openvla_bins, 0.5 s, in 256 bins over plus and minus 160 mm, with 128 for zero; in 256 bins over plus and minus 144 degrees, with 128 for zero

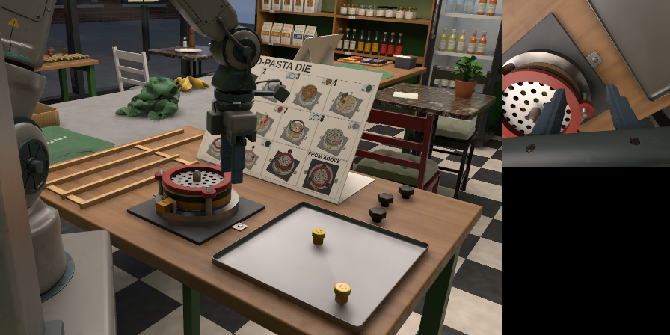R -36 7 874, -5 93 37, 37 36 -86, 46. Base. Camera 437, 3 -93 -36

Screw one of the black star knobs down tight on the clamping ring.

242 143 148 128 133 129 107 128 128 128
